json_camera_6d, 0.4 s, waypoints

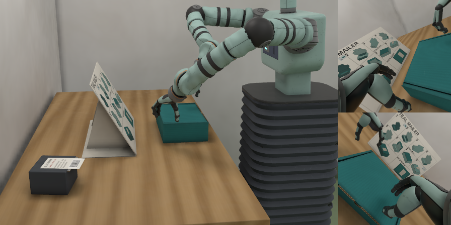R 90 -73 1762, 8 95 31, -99 12 -9, 37, tips 13 14 104, 18 63 105, 3 65 105. L -7 15 1568, 5 84 54, 86 24 -45, 70, tips 13 2 104, 18 -81 105, 3 -81 105. Base. Camera 600, 0 -95 -30
{"right": {"position": [0.090, -0.073, 1.762], "rotation": [0.121, 0.296, -0.947, -0.989, 0.118, -0.089], "gripper": 0.037, "thumb": [0.013, 0.014, 0.104], "index": [0.018, 0.063, 0.105], "middle": [0.003, 0.065, 0.105]}, "left": {"position": [-0.007, 0.015, 1.568], "rotation": [0.508, -0.483, 0.714, 0.860, 0.240, -0.450], "gripper": 0.070, "thumb": [0.013, 0.002, 0.104], "index": [0.018, -0.081, 0.105], "middle": [0.003, -0.081, 0.105]}, "base": [0.000, 0.000, 0.000]}

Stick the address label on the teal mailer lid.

{"right": {"position": [0.073, -0.102, 1.787], "rotation": [0.215, 0.286, -0.934, -0.975, 0.115, -0.190], "gripper": 0.022, "thumb": [0.014, 0.029, 0.102], "index": [0.018, 0.053, 0.103], "middle": [0.003, 0.058, 0.104]}, "left": {"position": [0.005, 0.012, 1.490], "rotation": [0.363, -0.423, 0.830, 0.923, 0.285, -0.259], "gripper": 0.069, "thumb": [0.013, 0.002, 0.104], "index": [0.018, -0.080, 0.105], "middle": [0.003, -0.081, 0.105]}, "base": [0.000, 0.000, 0.000]}
